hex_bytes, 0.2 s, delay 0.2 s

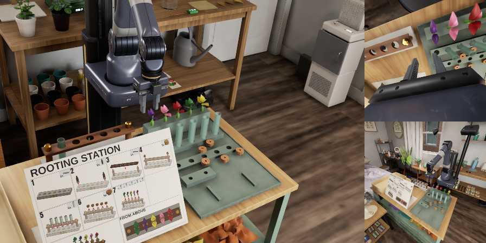R -43 833 1252, -1 100 1, 84 0 54, 39. Base. Camera 1019, 5 58 82, 100 -8 0

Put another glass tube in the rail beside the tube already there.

71399E8688017FD7F6A59800800800
